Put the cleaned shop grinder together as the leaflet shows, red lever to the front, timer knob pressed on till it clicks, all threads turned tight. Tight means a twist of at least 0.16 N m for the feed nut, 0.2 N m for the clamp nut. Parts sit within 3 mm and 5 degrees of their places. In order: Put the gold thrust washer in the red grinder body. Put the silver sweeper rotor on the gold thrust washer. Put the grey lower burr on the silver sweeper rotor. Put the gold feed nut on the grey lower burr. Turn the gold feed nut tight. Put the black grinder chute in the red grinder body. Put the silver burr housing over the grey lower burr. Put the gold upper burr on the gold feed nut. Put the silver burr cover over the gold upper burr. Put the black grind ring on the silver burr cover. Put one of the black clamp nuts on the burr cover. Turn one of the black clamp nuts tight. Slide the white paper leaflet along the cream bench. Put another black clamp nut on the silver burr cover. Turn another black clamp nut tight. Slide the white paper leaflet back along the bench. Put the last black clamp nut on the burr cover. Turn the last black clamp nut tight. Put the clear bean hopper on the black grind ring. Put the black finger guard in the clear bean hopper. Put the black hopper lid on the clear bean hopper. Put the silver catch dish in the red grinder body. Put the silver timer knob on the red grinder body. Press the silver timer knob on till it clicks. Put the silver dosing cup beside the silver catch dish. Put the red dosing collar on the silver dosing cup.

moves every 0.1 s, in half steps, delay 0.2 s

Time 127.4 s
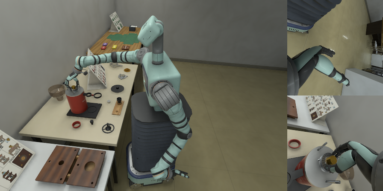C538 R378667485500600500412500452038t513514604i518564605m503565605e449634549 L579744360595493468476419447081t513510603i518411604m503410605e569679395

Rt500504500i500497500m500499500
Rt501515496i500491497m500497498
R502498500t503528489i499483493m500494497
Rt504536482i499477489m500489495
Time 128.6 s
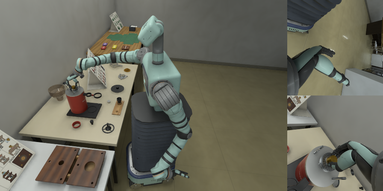C538 R378667485500600500400500508018t511524604i519554605m504556604e444633542 L580744360595493468476419447081t513510603i518411604m503410605e569679395

R500496502502598500500t506532484i496480491m500489496
R502496500502594500500t507531486i493483493m500490496e470470425
R502496502502560502500t508529487i494484493
R504494503t508528488
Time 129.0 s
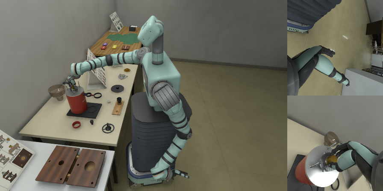C538 R378667485500600500433500574018t510524604i519554605m504556604e438630526 L579744360595493468476419447081t513510603i518411604m503410605e569679395

R507494505500504500500t509528488
Rm500490496
hold
Rt507523491i500486495m500492497
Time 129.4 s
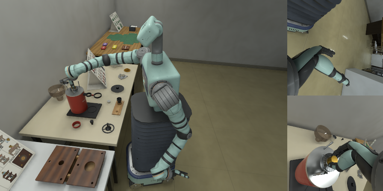C538 R377667485499600501447499585018t510524604i517554605m504556604e437629524 L579744360595493468476419447081t513510603i518411604m503410605e570679395

Rt503509498i500494499m501497499
Rt500499500i500501500m501500500
Rt500499500i499501500m501501500
Rt500499500i499502500m500502500
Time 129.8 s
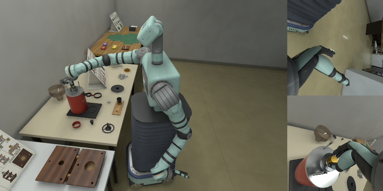C538 R378667485499600501447499585021t511523604i519555605m504557605e437628524 L579744360595493468476419447081t513510603i518411604m503410605e570679395

Rt500499500i499501500m500503500
Rt500495499i499504499m500505500
Rt501491500i499508500m500507501
Ri500509500m500505501
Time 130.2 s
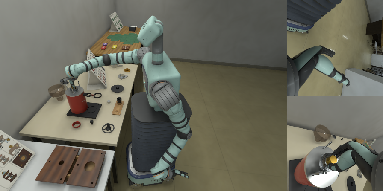C538 R378667485499600501447499585027t511520604i517558605m504560605e437628524 L579744360595493468476419447081t513510603i518411604m503410605e569679395

Rt502496500i500505500m500502500
Rt501500500i501501500
hold
R502496500500496500500e501490504
R502498500500462498500e510504531
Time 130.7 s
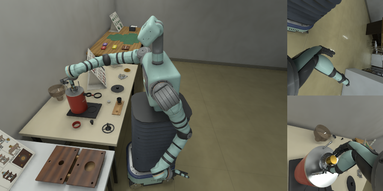C538 R378667485500600501447499585039t512513604i518565605m504564605e437628524 L579744360595493468476419447081t513510603i518411604m503410605e569679395

R504498501500424498500
R504496503498406500500
R503496504498402500500
R502496502498400500500
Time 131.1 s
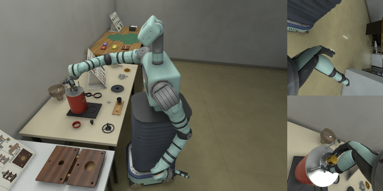C538 R378667485501600501419500559038t512514604i518565605m504564605e441631535 L579744360595493468476419447081t513510603i518411604m503410605e569679395

R502496500498400502500
R502496500498400502500
R500496502498406500500
R500494502498440500500
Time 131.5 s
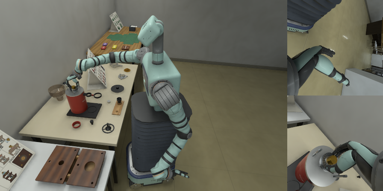C538 R378667485500600501401501486038t512514604i518565605m504564605e447632548 L580744360595493468476419447081t513510603i518411604m503410605e569679395

hold
R502496500498496500500
hold
hold
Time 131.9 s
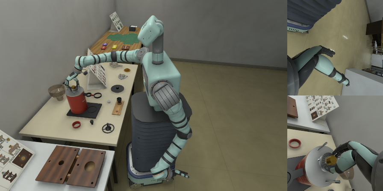C538 R378667485500600501412500452038t512514604i518565605m504564605e449632550 L579743360595493468476419447081t513510603i518411604m503410605e569679395

Rt500502500i500498500m500499500
Rt500508500i500493500m500493500
Rt500512500i500488500m500489500
Rt500505500i500495500m500496500
Rt501513497i499492498m500497499
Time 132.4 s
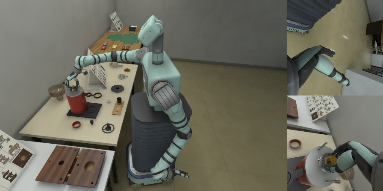C538 R378667485500600500413500452026t512520604i518559605m504559605e449632550 L579744360595493468476419447081t513510603i518411604m503410605e569679395

Rt503526490i499484494m500494497
Rt505536482i499477490m500489495
Rt505534483
R500494500500506500500t505535483i498477491m500488496
R500494500500538500500
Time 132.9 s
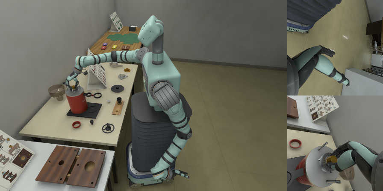C538 R378667485500600500413500452019t513524603i519555604m503556604e449633550 L579744360595493468476419447081t513510603i518411604m503410605e569679395

R500496500502576500500
R498496502502596500500i499477490
R499496504502600500500t510534483i499479491
R499496508502600500500t512533484i499480491
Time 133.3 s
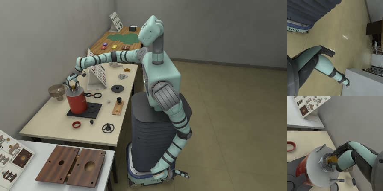C538 R379667484501600500401501488018t507524603i518554605m502557605e446632545 L580744360595493468476419447081t513510603i518411604m503410605e569679395

R501496506502600500500t514531486i500481492m501489496
R503494504502600500500t516529487i500482493m501490496
R504494503502596500500t519528488i501482493m501491496e470466425
R504492497502562502500t519526489i501483493m500495498
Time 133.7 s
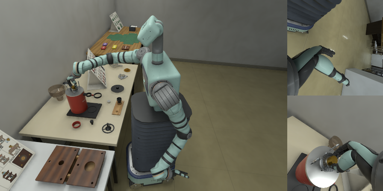C538 R378667485501600500420501560016t501526602i516554604m503555604e439630531 L579744360595493468476419447081t513510603i518411604m503410605e569679395

R499492494502524502500t519524490m500498499
Rt520522491i498484494m500498500
Rt521521492
Rt515517495i499488496m500499500
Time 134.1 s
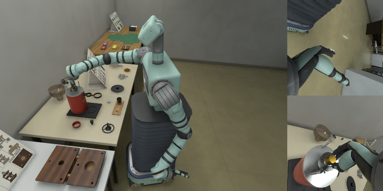C538 R378667486499600501447499585012t502528602i518554604m503551603e437626525 L580743360595493468476419447081t513510603i518411604m503410605e569679395

Rt507506499i499495498
Rt500499500i500501500m500500499
Rm500501500
Rt502498500i500502500m500502500
Rt503498500i500502500m500502500
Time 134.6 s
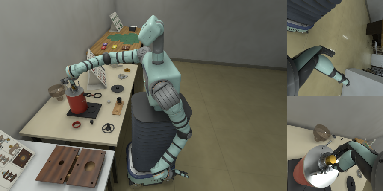C538 R378667486499600501447499585015t500527602i518555605m503553603e437626524 L579743360595493468476419447081t513510603i518411604m503410605e569679395

Rt504494501i500505500m500505500
Rt509489502i500509500m500510500
Rt512488502m500512500
Rt509493502i499504500m500507501
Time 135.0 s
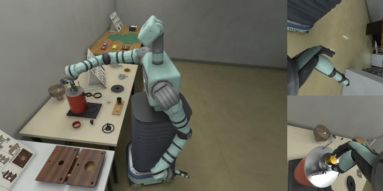C538 R378667485500600501447499585024t502522602i518559605m503558604e436626524 L579744360595493468476419447081t513510603i518411604m503410605e569679395

Rt504498501i499500500m500501501
hold
R502498502500496500500t501501500
R502498500500466500500
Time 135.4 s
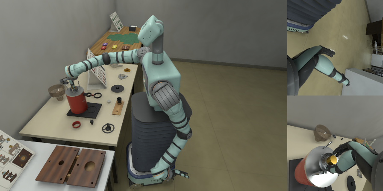C538 R378667485500600501447499585040t512513604i518565605m503566605e436626524 L579744360595493468476419447081t513510603i518411604m503410605e569679395

R504498499500432498500
R504498501498416498500
R502496502498412500500
R502496502498412502500
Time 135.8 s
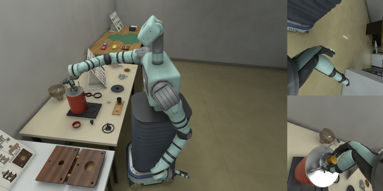C538 R378667485501600501422500562038t513514604i517564605m503565605e440630534 L579744360595493468476419447081t513510603i518411604m503410605e569679395

R502496502498412500500
R502496502500414500500
R502498500498418500500
R502496500498446500500
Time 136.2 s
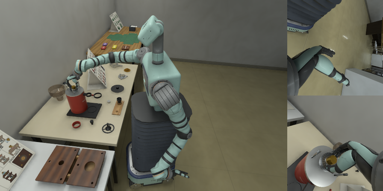C538 R378667485501600501400501499038t513514604i517564605m503565605e446632546 L580744360595493468476419447081t513510603i518411604m503410605e569679395

hold
R502498500498498500500
R502498500498500500500
hold
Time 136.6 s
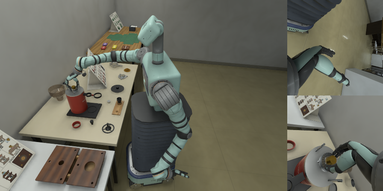C538 R378667485500600501405500468038t513514604i517564605m503565605e448632549 L579743360595493468476419447081t513510603i518411604m503410605e569679395

Rt500502500i500499500m500498500
Rt500507500i500493500m500493500
Rt500511500i500489500m500488500
Rt500506500i500494500m500495500
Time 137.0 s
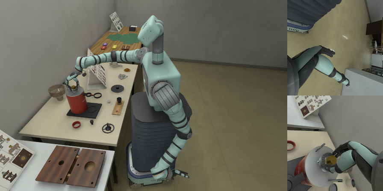C538 R378667486500600500405500468034t513516604i517563605m503562605e448632549 L579744360595493468476419447081t513510603i518411604m503410605e569679395

Rt501509498i500496499m500498499
Rt502521493i500488496m501496498
Rt504533485i499479492m501490496
Rt503528488i499482493m501492497
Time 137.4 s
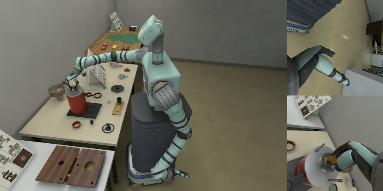C538 R378667486500600500405500468022t513523604i518557605m503557605e448632549 L579744360595493468476419447081t513510603i518411604m503410605e569679395

Rt502524490i499484494m500493497
Rt503527488i499482494m500492497
R500494500500504500500t504531485i499480492m500490496
R502494500500532500500t504533484i499479492
R500496500502566498500i500479491
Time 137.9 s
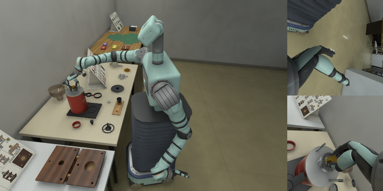C538 R378667485500600500405500469020t513524604i517556604m503556604e448632549 L579744360595493468476419447081t513510603i518411604m503410605e569679395

R500496500502582498500t506530485i500480492m501491496
R500494500500586500500t508531485
R500494500502586502500t511532484i498480492m501491496
R500494502502586500500t513531484m500490496e467484436
